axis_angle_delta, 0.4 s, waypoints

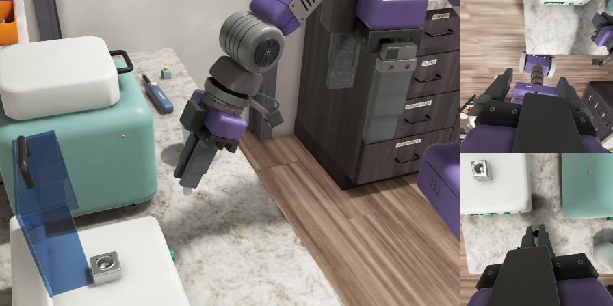R 579 -118 119, 44 13 -89, 28 -96 0, 13. L 421 83 348, 0 0 -100, 0 -100 0, 94. Camera 636 520 607, -15 -81 -57, -98 18 2

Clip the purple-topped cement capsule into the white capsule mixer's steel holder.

right position: 8.0 11.8 4.0; rotation: -0.10 -0.94 -0.32 0.1; gripper: 0.0
left position: 0.0 0.0 0.0
